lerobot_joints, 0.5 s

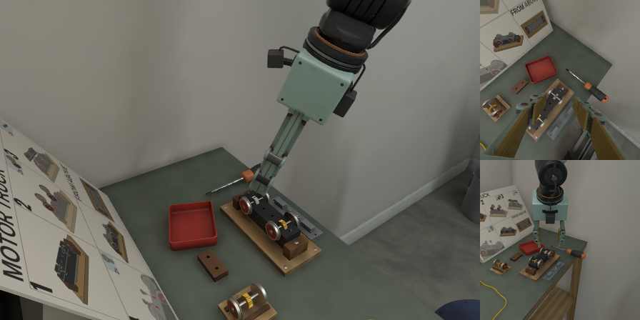R joints 33 39 120 103 -10 100, 634 -460 124, 17 -31 -93, -84 -54 2, 73. Torso joints 217. Camera 977 -64 477, -48 -69 -54, -82 57 0
{"j1.pos": 33.1, "j2.pos": 38.8, "j3.pos": 120.5, "j4.pos": 102.6, "j5.pos": -9.7, "j6.pos": 99.5, "grip.pos": 41, "t1.pos": 217.5}

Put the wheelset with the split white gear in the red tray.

{"j1.pos": 27.8, "j2.pos": 40.6, "j3.pos": 118.0, "j4.pos": 100.6, "j5.pos": -22.3, "j6.pos": 123.4, "grip.pos": 41, "t1.pos": 217.5}
